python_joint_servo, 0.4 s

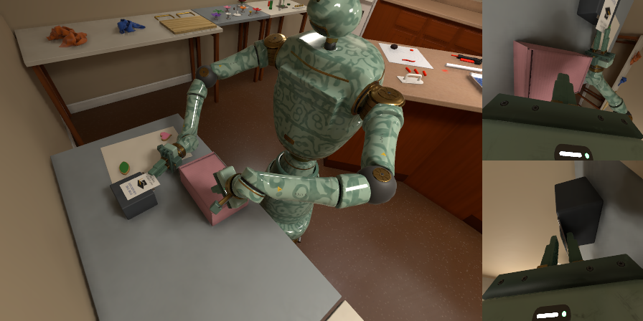R joints 81 27 -119 66 -50 -51 82, 719 -149 75, 91 41 0, 1 -1 -100, 18. L joints 92 34 -90 79 131 -63 52, 595 77 146, 9 -65 -76, -2 -76 65, 0. Torso joints 288. Base. Camera 835 439 755, -46 -50 -73, -79 61 8
right.servo_j([1.416, 0.477, -2.075, 1.146, -0.873, -0.895, 1.439])
right.gripper.move(0.018)
left.servo_j([1.608, 0.597, -1.566, 1.373, 2.290, -1.107, 0.908])
left.gripper.move(0.000)
torso.move(0.288)
base.move(0.000, 0.000, 0.000)

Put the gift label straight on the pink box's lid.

right.servo_j([1.435, 0.487, -2.083, 1.173, -0.853, -0.894, 1.423])
right.gripper.move(0.000)
left.servo_j([1.610, 0.598, -1.567, 1.375, 2.289, -1.106, 0.911])
